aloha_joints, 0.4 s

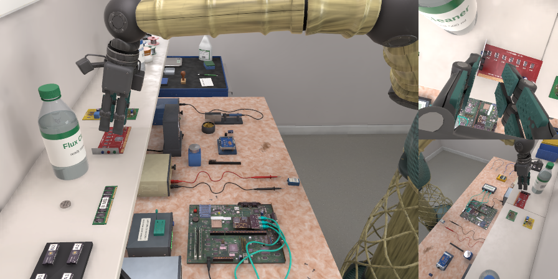R joints 123 -2 -67 71 56 -69 -15, 828 -675 475, 19 -18 -97, -71 -71 0, 34. Torso joints 766. Camera 1145 -94 839, -62 -56 -55, -68 74 2
[2.143, -0.037, -1.161, 1.236, 0.976, -1.196, -0.267, 0.30, 0.766]

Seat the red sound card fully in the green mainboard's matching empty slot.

[2.086, -0.007, -1.147, 1.178, 0.999, -1.176, -0.243, 0.30, 0.766]
